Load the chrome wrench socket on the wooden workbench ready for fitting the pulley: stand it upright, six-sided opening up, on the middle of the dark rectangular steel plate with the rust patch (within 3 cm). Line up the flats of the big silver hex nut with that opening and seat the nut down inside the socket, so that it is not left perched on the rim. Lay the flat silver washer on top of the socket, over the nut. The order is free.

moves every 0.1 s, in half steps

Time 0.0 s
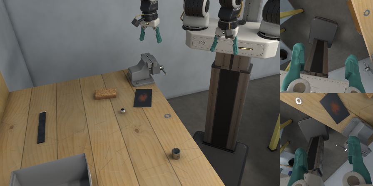C534 R502609508500600500412500547072e554518552 L573610470500600500412500547072e630518508

R502498501 L502498501
R504506491
R509518473497500501500
R514534449494500504500
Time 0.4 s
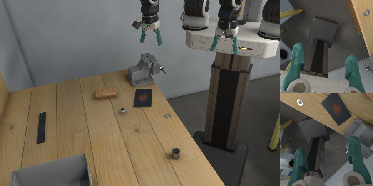C534 R503612505500600499412500547072e554518550 L573610470500600500412500547072e630518507

R520548427493500505500
R523556416491500505500
R524560409491500505500
R523562407488500505500
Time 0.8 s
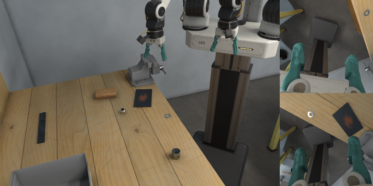C534 R507624488497600494412500547072e549521537 L573610470500600500412500547072e630518508

R524562405488500505500
R525562408488500505500
R525562408488500505500
R526562406488500505500
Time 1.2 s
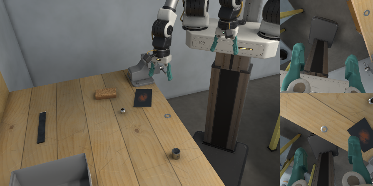C534 R511637469493599488412500547072e546528522 L573610470500600500412500547072e630518508

R526562406488500505500
R524562405488500507500
R524562405488500507500
R524562405488500505500
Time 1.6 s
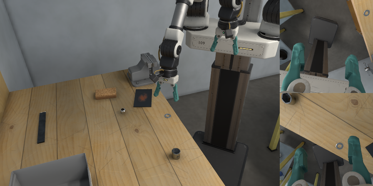C534 R515650449490598482412499548072e546540507 L573610470500600500412500547072e630518508

R526562406488500505500
R525562408488500505500
R525562408488498505500
R522556415488498505500
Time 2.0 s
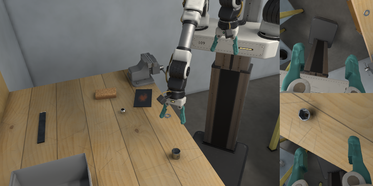C534 R520663430487596476412499547072e549556496 L573610470500600500412500547072e630518508

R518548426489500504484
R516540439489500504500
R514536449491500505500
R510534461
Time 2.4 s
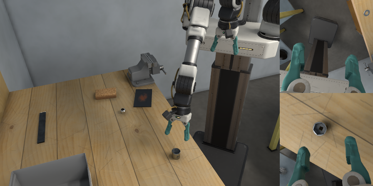C534 R523672418484594471412500547056e552570490 L573610470500600500412500547072e630518508

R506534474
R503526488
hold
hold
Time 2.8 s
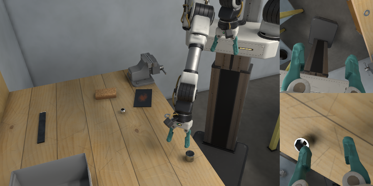C534 R523676416484594471412500547056e552578489 L573610470500600500412500547072e630518508

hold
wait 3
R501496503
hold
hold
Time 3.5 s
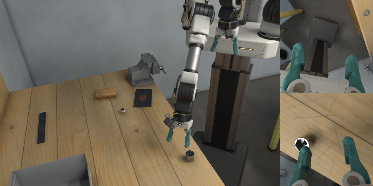C534 R523676416484594470412500547056e552577489 L573610470500600500412500547072e630518508

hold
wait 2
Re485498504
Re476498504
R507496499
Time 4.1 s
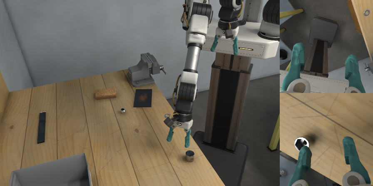C534 R523676416484594470412500547056e550577489 L573610470500600500412500547072e630518508

R529492492
R548492483
R556496476e518518495
R548508475e512530499
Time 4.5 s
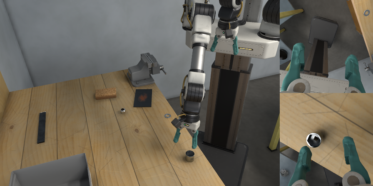C534 R531675413484594470412500547056e553578489 L573610470500600500412500547072e630518508

R528528478e504552497 L501500503
R509540482
R498540486
R495530491
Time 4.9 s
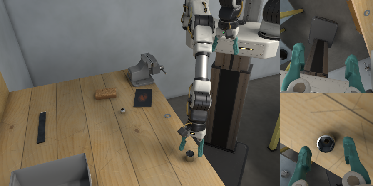C534 R534682408484594471412499547056e553590488 L573610470500600500412500547072e630518508

R496516498
R499504502
hold
R501496503498500499468
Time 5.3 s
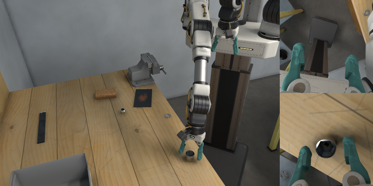C534 R534685408484594470412500547056e553593489 L573610470500600500412500547072e630518508

hold
R499498502
hold
hold
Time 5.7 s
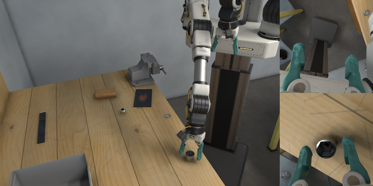C534 R534684407484594470412500547046e553593489 L573610470500600500412500547072e630518508

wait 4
R501498503500500500490
hold
hold
hold
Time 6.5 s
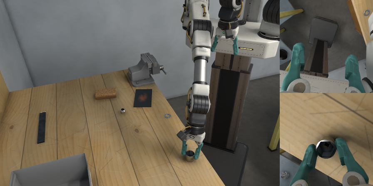C534 R534684407484594470412500547031e553593489 L573610470500600500412500547072e630518508

hold
hold
hold
R501472503
R499448506
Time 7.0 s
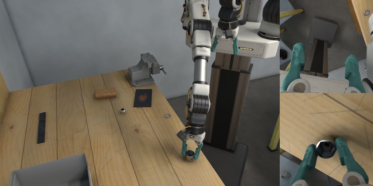C534 R534683407484594470412500547030e553592489 L573610470500600500412500547072e630518508

R490436524499502502500
R481444548500506500500
R471464573500510500500
R463484589502514501500
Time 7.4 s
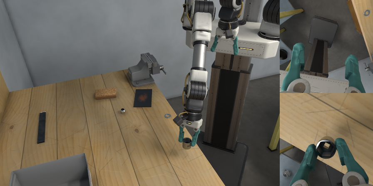C534 R531673416483594470414501550030e553573489 L573610470500600500412500547072e630518508

R457494601502516501500
R454496607502516501500
R454498613502516501500
R454498613501516498500
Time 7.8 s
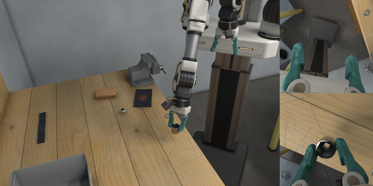C534 R522673436479594472419500559030e551560493 L573610470500600500412500547072e630518508

R453498615501516498500
R454498613500516500500
R454500613502516501500
R454498613502516501500
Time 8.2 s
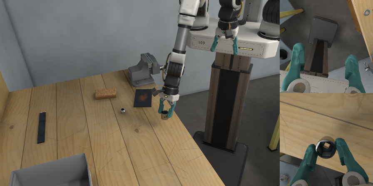C534 R514673456477594474425500566030e545553498 L573610470500600500412500547072e630518508

R454498613500516500500
R454498613500518500500
R454500611500516500500
R454500611502516501500
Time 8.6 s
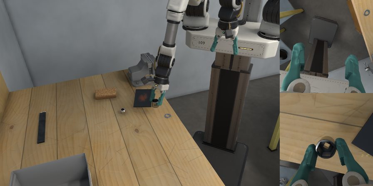C534 R503673481474594477434500575030e536549504 L573610470500600500412500547072e630518508

R456498608500516500500
R456498608500516500500
R461498599500514500500
R467502586502512501500
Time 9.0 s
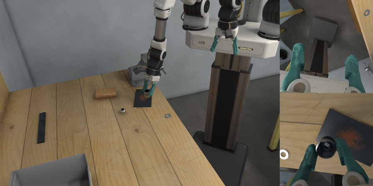C534 R495673502472594480443500582030e525547512 L573610470500600500412500547072e630518508

R476516568502510501500
R483532549500508500500
R491536527
R497532512500502500500
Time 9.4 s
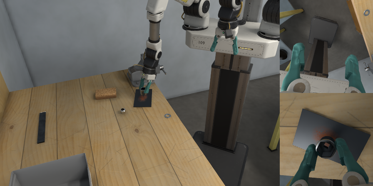C534 R490677512471594482447500585030e517552515 L573610470500600500412500547072e630518508

R503526504
R504520502
R504510500
R503502499
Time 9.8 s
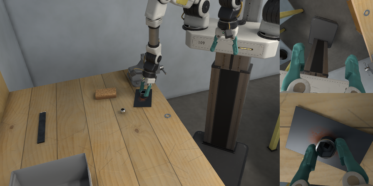C534 R490683513471594482447500585030e515557513 L573610470500600500412500547072e630518508

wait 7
R504498500500500500517
hold
hold
R502498501
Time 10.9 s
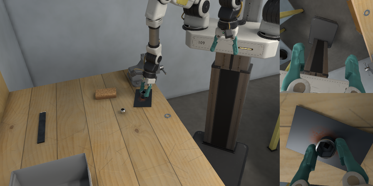C534 R490683512471594482447500585030e516557513 L573610470500600500412500547072e630518508

hold
hold
hold
hold
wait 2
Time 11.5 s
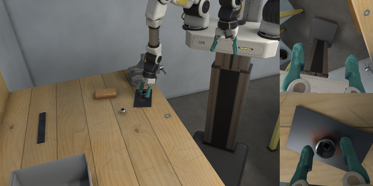C534 R490683512471594482447500585048e515557513 L573610470500600500412500547072e630518508

R502476501
R501454498
R489446486502504496500
R476454471504508491500
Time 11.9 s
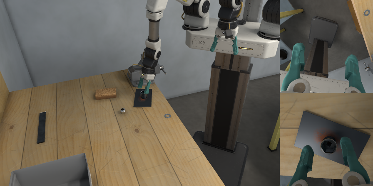C534 R489675511472595483449500586048e518550516 L573610470500600500412500547072e630518508

R464470456507514486500
R457486443510516480500
R448496434509520478500
R447498432509520478500
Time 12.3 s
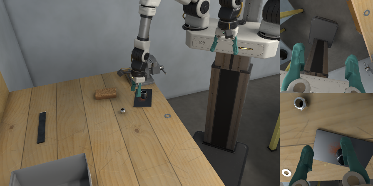C534 R479673499484598492460501591048e514549522 L573610470500600500412500547072e630518507

R450496438508520479500
R459496447507516481500
R467498455508514484500
R471502459508514484500
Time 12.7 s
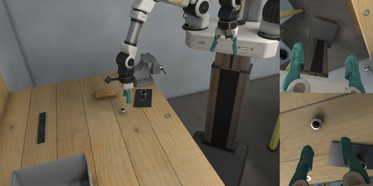C534 R471673488497600499470500595048e508558522 L573610470500600500412500547072e630518508

R478508467505510489500
R487514480
R495510491
hold
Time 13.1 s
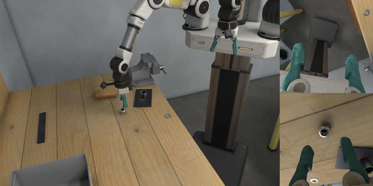C534 R467676484500600501473500596048e506565520 L572610470500600500412500547072e630518508

hold
hold
hold
R495512497
R489526495497498501500
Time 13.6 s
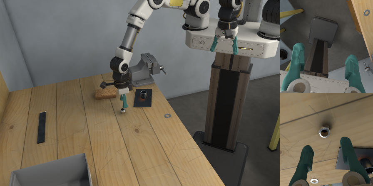C534 R467676484500600500473500596048e506566520 L573610470500600500412500547072e630518508

R491536496
R495538497
R498534499
R502526501
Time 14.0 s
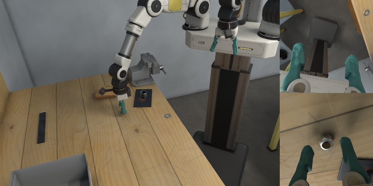C534 R465684483500600500472501596048e504574519 L572610470500600500412500547072e630518508

R502512501
hold
R502498501
R504498502500500500467
hold
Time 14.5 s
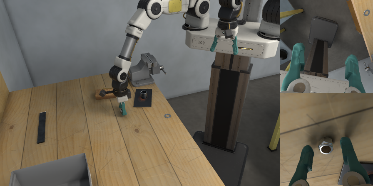C534 R465686483500600499472501596048e504575519 L573610470500600500412500547072e630518508

hold
hold
hold
hold
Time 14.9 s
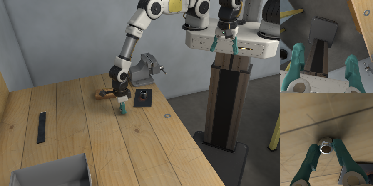C534 R465686483500600499472501596022e504575519 L573610470500600500412500547072e630518508

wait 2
R503474499500500500490
R504452502e503460512
R512436512500504500500e506442516
R523438527500508500500e511434519
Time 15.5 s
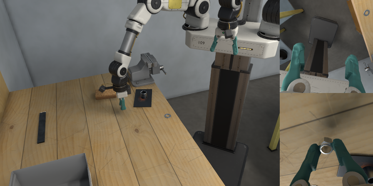C534 R466679484500600499473501596022e504568521 L572610470500600500412500547072e630518508

R539456543500518500500e514436516
R553478559503526499500e515444514
R563494571503532499500
R567500577501534498500
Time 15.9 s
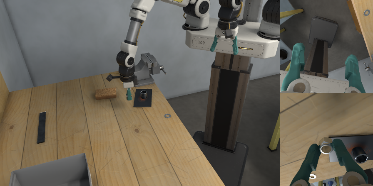C534 R475673494499600499489500599022e508556524 L573610470500600500412500547072e630518508

R562502573501532498500
R556502563501528498500
R546502551501526498500
R539502543500524500500
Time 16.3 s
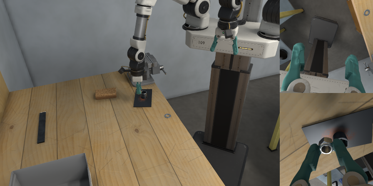C534 R486674507500600499510501600022e510550526 L573610470500600500412500547072e630518507

R529502532502516501500
R521502521
R515504514500502500500
R511508510
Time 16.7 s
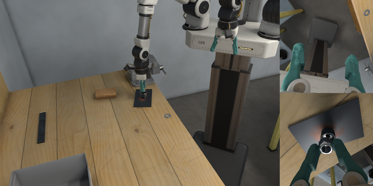C534 R490675512500600500517500599022e511549527 L573610470500600500412500547072e630518507

R505506507
R503502504
hold
hold
hold
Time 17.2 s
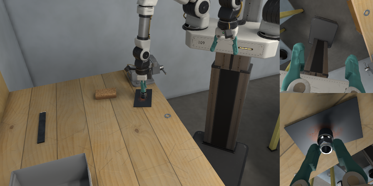C534 R491676513500600500517500599022e510549527 L573610470500600500412500547072e630518507

hold
R500500500
R501502498
R503506499
R502508501
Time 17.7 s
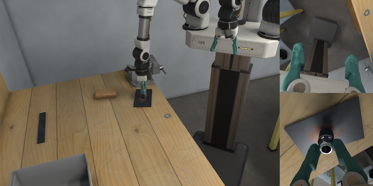C534 R491677512500600500517500599022e510550526 L573610470500600500412500547072e630518508

R502510501
R504508502
R504504502
hold
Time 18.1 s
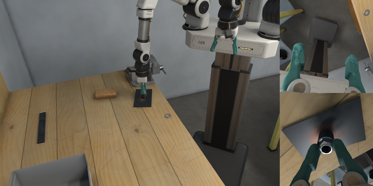C534 R491679513500600500517500599022e509552526 L573610470500600500412500547072e630518508

R502498501
hold
R502498501500500500516
hold
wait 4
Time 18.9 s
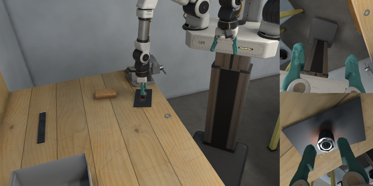C534 R491679513500600500517500599038e509552526 L573610470500600500412500547072e630518507

hold
hold
R505480498
R509462491500500500478
R519462474500492500500
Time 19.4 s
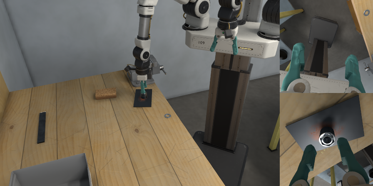C534 R491675511500600500517500599038e511549526 L572610470500600500412500547072e630518507

R528476456500484500500
R537490442502478501500
R541496433499476502500
R549498424499474502500
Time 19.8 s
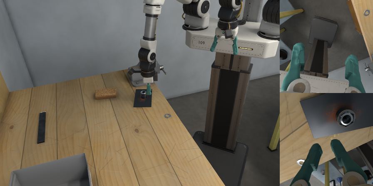C534 R497673501500600500503500600016e517547520 L573610470500600500412500547072e629518507

R552498416499472502500
R556498414499470502500
R555498415500472500500
R549500424500472500500
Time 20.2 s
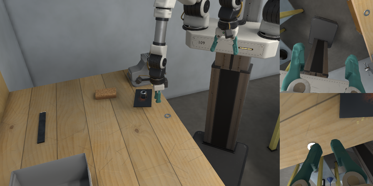C534 R509673482499600500482500598016e525549510 L573610470500600500412500547072e630518508

R541508433499474502500
R530526452499482502500
R520540468
R511542486
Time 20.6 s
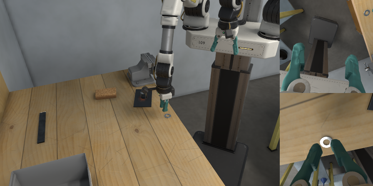C534 R514679472498600500471499596016e529555503 L573610470500600500412500547072e630518508

R504534495498498499500
R502520501
hold
hold
hold
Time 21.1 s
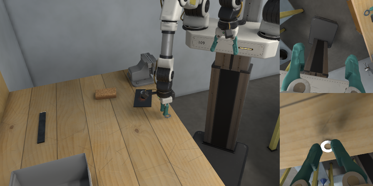C534 R514683472499600499470500595016e529559502 L573610470500600500412500547072e630518508

R496510500499502502500
R490522497
R492526498
R496520500
